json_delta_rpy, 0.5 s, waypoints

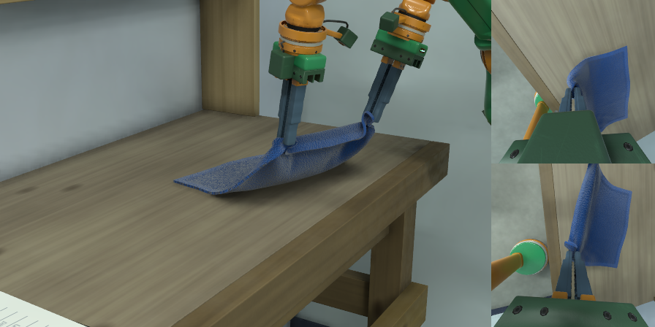R 302 137 117, 26 24 -94, 96 -17 22, 4. L 357 339 120, 17 -4 -98, 90 -39 18, 5. Camera -189 1323 437, 51 -81 -31, -85 -53 0

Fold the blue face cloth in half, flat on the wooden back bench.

{"right": {"position": {"x": -10.0, "y": 0.0, "z": 4.5}, "rotation": {"roll": 3.7, "pitch": 3.1, "yaw": -8.5}, "grip": 0.06}, "left": {"position": {"x": -9.9, "y": -2.4, "z": 4.3}, "rotation": {"roll": -1.2, "pitch": 0.5, "yaw": 7.1}, "grip": 0.07}}
